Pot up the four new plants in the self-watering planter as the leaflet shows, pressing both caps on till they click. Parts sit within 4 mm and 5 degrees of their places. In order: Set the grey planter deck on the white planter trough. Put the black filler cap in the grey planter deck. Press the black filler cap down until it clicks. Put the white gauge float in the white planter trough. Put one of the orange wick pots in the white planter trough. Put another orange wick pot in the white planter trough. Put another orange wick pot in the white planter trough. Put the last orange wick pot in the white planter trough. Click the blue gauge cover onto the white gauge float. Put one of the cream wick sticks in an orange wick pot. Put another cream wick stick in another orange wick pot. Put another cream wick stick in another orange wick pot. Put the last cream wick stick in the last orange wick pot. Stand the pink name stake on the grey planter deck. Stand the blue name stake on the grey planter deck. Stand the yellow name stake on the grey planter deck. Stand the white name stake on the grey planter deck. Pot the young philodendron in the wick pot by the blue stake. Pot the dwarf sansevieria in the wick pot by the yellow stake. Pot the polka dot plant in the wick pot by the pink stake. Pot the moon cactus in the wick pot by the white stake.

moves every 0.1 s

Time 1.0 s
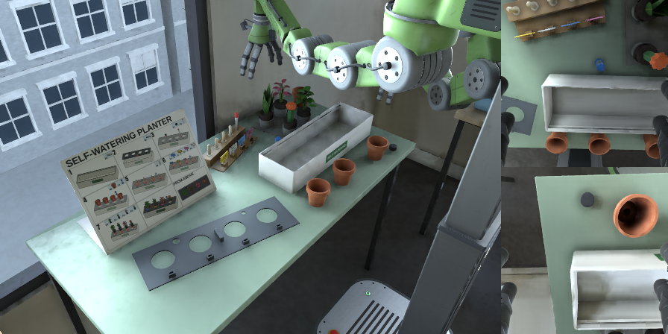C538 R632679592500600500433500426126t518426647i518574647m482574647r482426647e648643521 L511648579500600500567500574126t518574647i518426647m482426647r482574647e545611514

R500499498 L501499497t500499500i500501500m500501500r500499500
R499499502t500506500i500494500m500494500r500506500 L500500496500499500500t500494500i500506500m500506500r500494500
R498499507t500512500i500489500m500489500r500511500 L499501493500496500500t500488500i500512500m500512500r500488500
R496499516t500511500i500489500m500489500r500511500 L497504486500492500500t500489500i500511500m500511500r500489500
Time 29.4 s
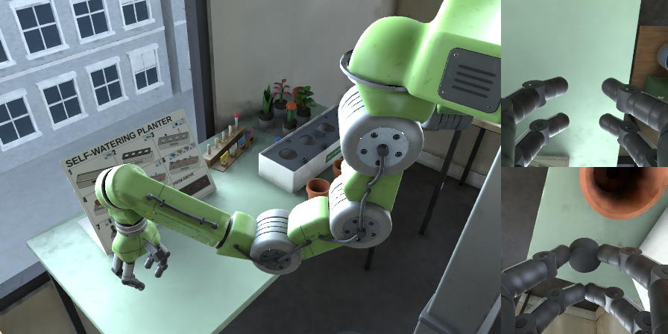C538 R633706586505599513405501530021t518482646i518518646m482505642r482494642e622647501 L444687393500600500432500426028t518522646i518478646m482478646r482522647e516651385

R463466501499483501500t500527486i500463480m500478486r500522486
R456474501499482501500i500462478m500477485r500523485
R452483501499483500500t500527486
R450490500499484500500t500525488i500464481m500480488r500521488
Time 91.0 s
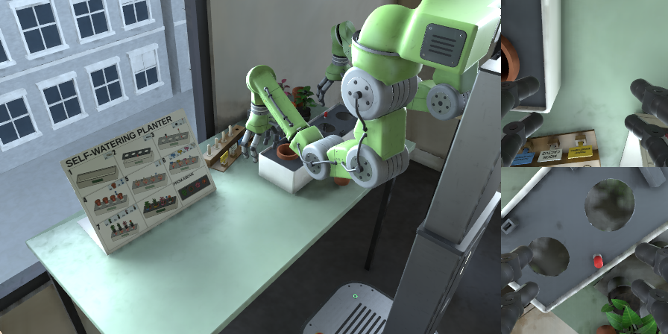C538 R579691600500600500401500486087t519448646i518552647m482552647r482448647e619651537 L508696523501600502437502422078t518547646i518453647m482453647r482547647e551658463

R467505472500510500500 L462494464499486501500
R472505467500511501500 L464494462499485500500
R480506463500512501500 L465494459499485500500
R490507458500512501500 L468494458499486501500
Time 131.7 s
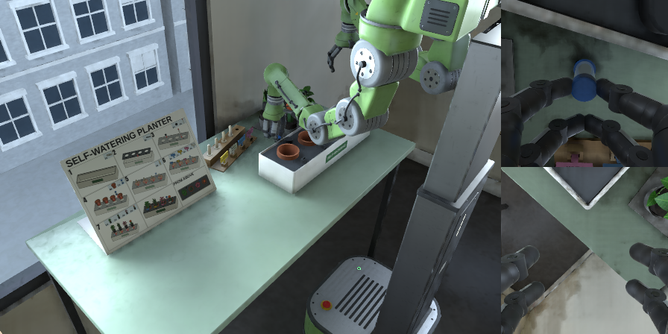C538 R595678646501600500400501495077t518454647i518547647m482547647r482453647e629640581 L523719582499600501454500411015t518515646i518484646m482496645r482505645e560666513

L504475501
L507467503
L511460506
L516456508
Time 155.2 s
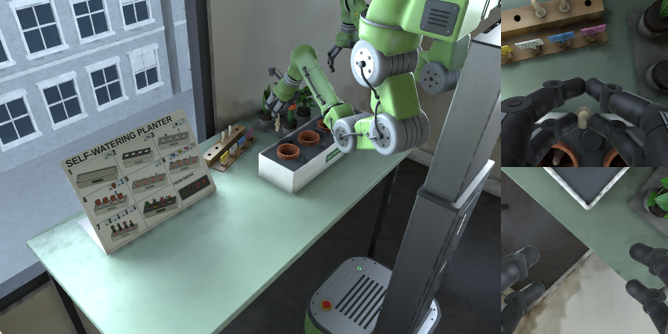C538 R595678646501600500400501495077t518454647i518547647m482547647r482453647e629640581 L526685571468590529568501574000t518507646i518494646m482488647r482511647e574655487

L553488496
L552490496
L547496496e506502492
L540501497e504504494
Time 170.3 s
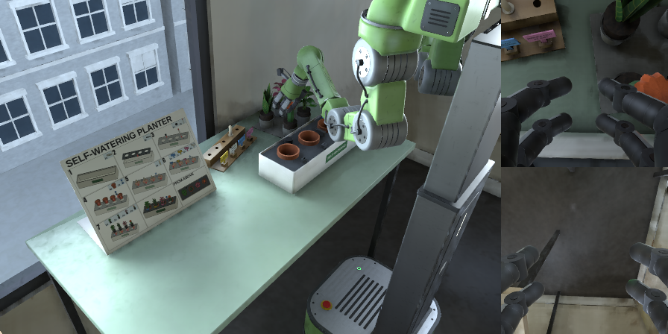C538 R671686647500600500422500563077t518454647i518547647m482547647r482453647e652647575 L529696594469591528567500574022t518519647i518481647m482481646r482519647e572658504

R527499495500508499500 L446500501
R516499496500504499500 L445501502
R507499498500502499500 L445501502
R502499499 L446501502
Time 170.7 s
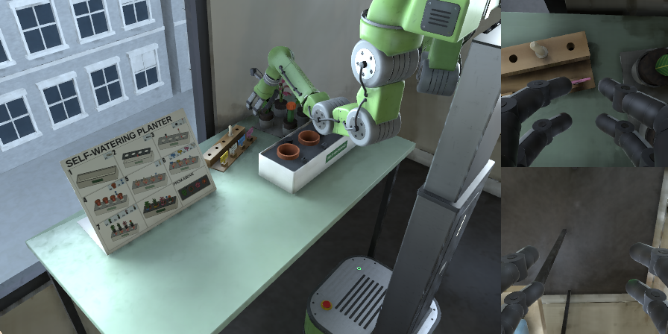C538 R677686646501600500426500567077t518454647i518547647m482547647r482453647e654647576 L505697595469591528567500574022t518519647i518481647m482481646r482519647e562655510

L446502502
L447503501501501501500
L454507501
L463511501
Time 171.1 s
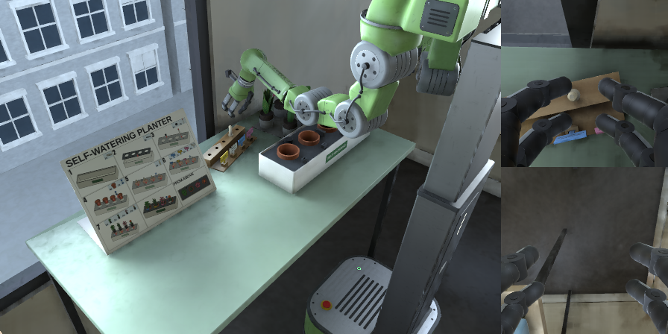C538 R677686646501600500426501567077t518454647i518547647m482547647r482453647e654647576 L483700596469591528568500574022t518519647i518481647m482481646r482519647e550651516

L477513500
L490512500
L498508499
hold
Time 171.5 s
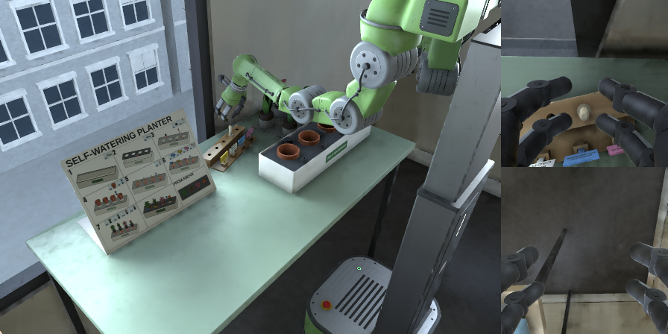C538 R677686646501600500426501567077t518454647i518547647m482547647r482453647e654647576 L478704597469591529568500574022t518519647i518481647m482481646r482519647e546650518

hold
hold
L500505499t500499500i500501500m500501500r500499500
L500511500500499500500
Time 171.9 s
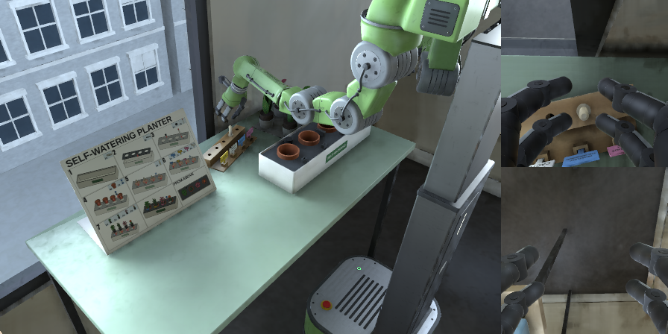C538 R677686646501600500426501567077t518454647i518547647m482547647r482453647e654647576 L478706597469591529568500574021t518518647i518481647m482481646r482518647e546651518

L501516500t500499500
L501519499i500501500m500501500
L501517498
L500510498
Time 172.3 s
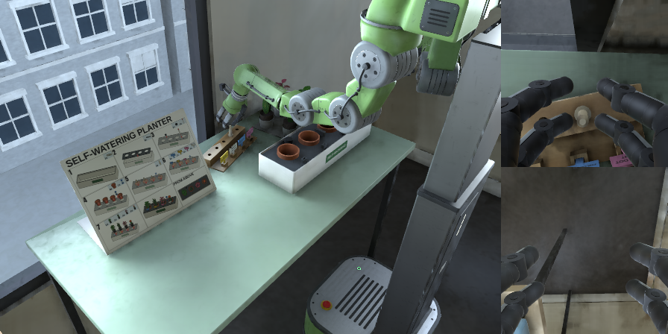C538 R677686646501600500426501567077t518454647i518547647m482547647r482453647e654647576 L479714597469591528567500574019t518518647i518482647m482482646r482518647e546652518

L500504499
hold
hold
Lt500497500i500503500m500502500r500496500
Lt500495500i500505500m500504500r500494500
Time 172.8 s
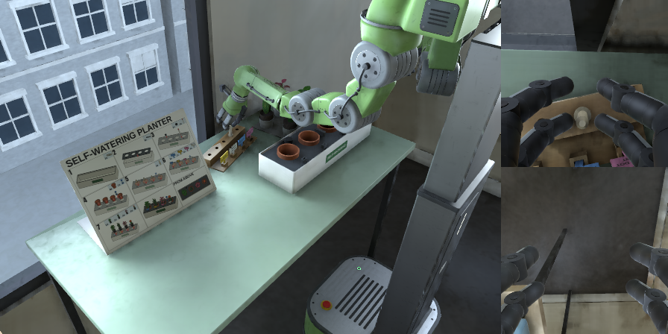C538 R677686646501600500426501567077t518454647i518547647m482547647r482453647e654647576 L479714597469591528567500574018t518517647i518483647m482483646r482517647e546653518

Lt500495500i500505500m500504500r500494500
Lt500495500i500505500m500504500r500494499
Lt500495500i500505500m500505500r500494499
Lt500495500i500505500m500499500r500499500
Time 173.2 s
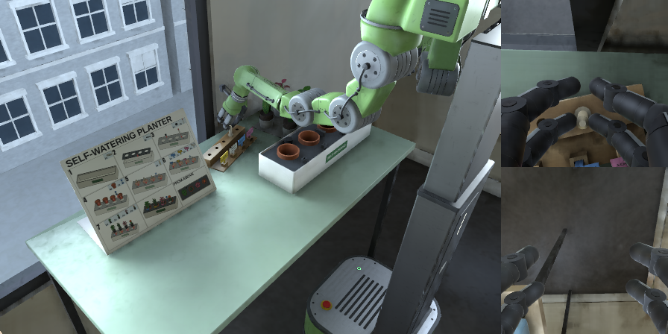C538 R677686646501600500426501567077t518454647i518547647m482547647r482453647e654647576 L479714597469591528567500574005t518510647i518489647m482486647r482511647e546653518

Lt500495500i500505500m500499500
Lt500495500i500505500
Lt500497498i500504498m500508498r500493497
Lt500495496i500509495m500513495r500488495
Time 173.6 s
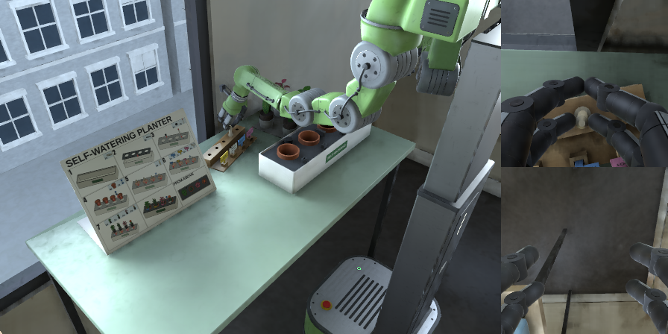C538 R677686646501600500426501567077t518454647i518547647m482547647r482453647e654647576 L479714597469591528567500574000t518506647i518493647m482486647r482511647e546653518

Lt500499498i500504497m500507497r500493497
Lm500506498r500494498
hold
L500498498
L500493498
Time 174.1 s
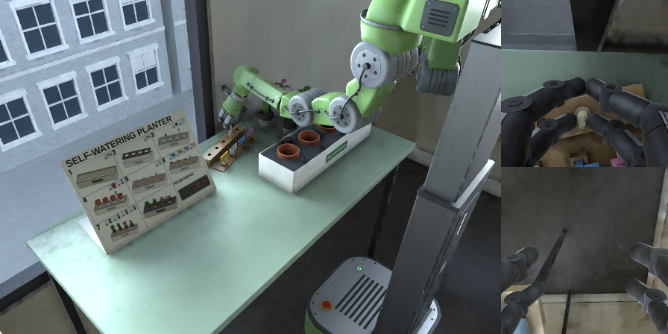C538 R677686646501600500426501567077t518454647i518547647m482547647r482453647e654647576 L479714597469591528567500574000t518507646i518494646m482486647r482511647e546653518

L500486499
L501476499
L503467499
L509465500
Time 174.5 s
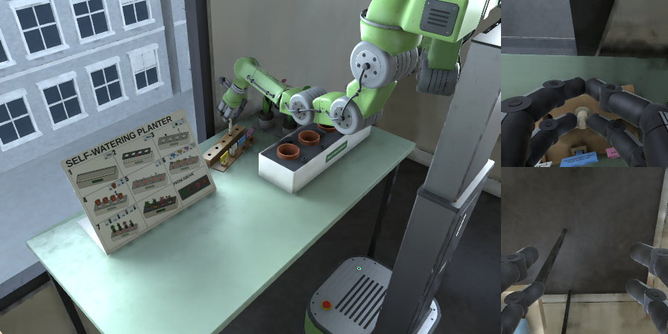C538 R677686646501600500426501567077t518454647i518547647m482547647r482453647e654647576 L479705597468590529567500574000t518507646i518494646m482486647r482511647e547651518

L516465501
L524463502
L530460504
L533460504
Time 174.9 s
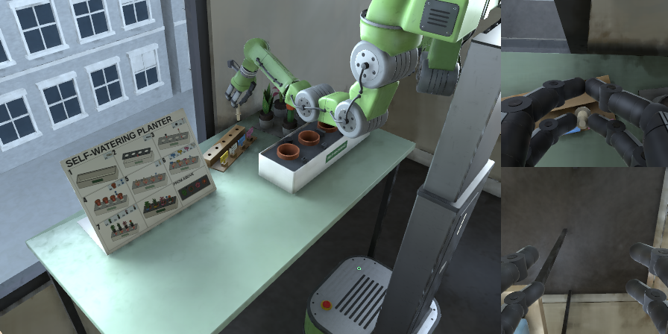C538 R677686646501600500426501567077t518454647i518547647m482547647r482453647e654647576 L489689598468590529567500574000t518507646i518494646m482486647r482511647e551648517

L536462504
L540466505
L543469505
L546475506
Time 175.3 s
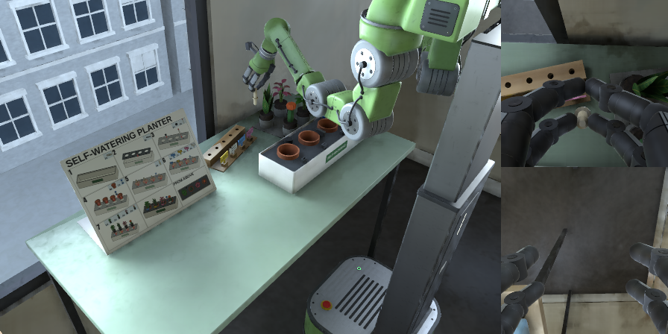C538 R677686646501600500426501567077t518454647i518547647m482547647r482453647e654647576 L506673601468590529567500574000t518507646i518494646m482486647r482511647e558645518

L549481506
L551488506
L552493506
L553496507
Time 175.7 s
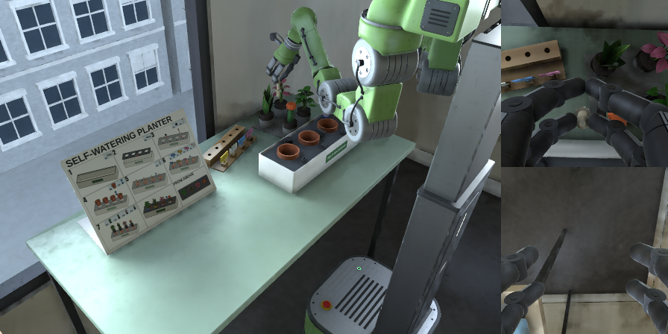C538 R677686646501600500426501567077t518454647i518547647m482547647r482453647e654647576 L527668604468590529567500574000t518507646i518494646m482486647r482511647e567643518

L552498507
L552500506
L552502506
L552504506
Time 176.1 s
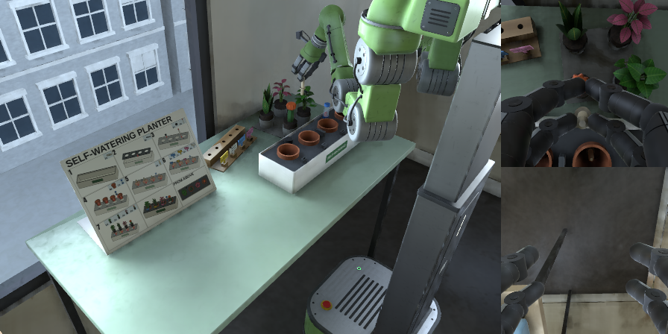C538 R677686646501600500426501567077t518454647i518547647m482547647r482453647e654647576 L550668607468590528567500574000t518507646i518494646m482486647r482511647e576643519

L552505506
L551508506
L550511506
L549515506
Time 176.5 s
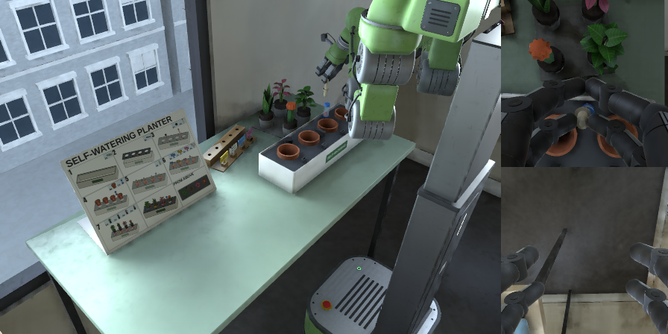C538 R677686646501600500426501567077t518454647i518547647m482547647r482453647e654647576 L573672610468591528567501574000t518507646i518494646m482486647r482511647e585644521

L546519505
L539522504
L530522503
L517519501
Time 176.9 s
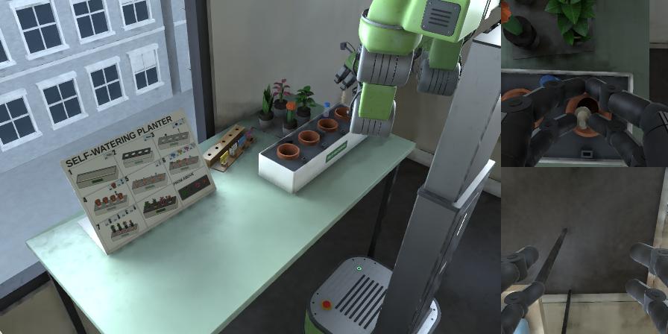C538 R677686646501600500426501567077t518454647i518547647m482547647r482453647e654647576 L590681613468591528567501574000t518507646i518494646m482486647r482511647e592646523

L507514499
L502508498
L500502498500500500500
hold
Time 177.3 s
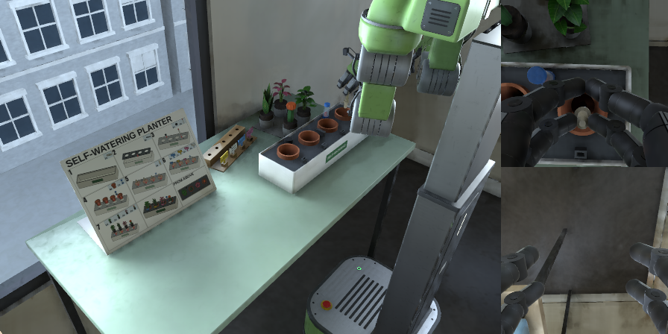C538 R677686646501600500426501567077t518454647i518547647m482547647r482453647e654647576 L592685613468591528567501574000t518507646i518494646m482486647r482511647e592648523

hold
L500505499
L500512499
L500521498
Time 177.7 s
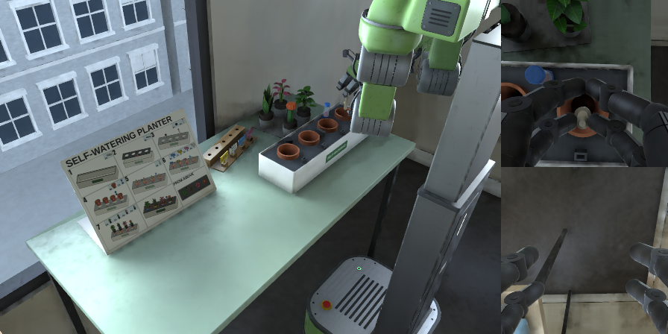C538 R677686646501600500426501567077t518454647i518547647m482547647r482453647e654647576 L592688613468591528567501574000t518507646i518494646m482486647r482511647e592649523

L500527498
L500530498
L500529499
L500525499
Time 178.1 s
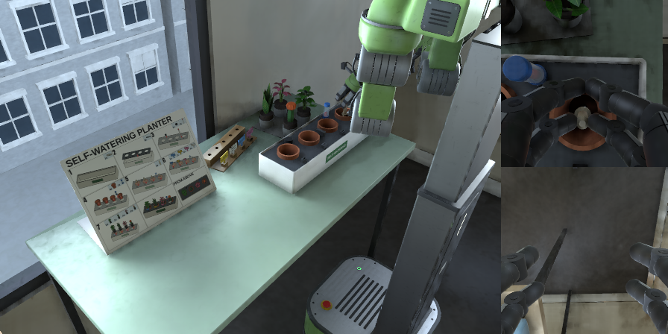C538 R677686646501600500426501567077t518454647i518547647m482547647r482453647e654647576 L592701613468591527567501574000t518507646i518494646m482486647r482511647e592654522

L500518498
L501513498
L500509498
L500504499t500501500i500500499m500504499r500497499
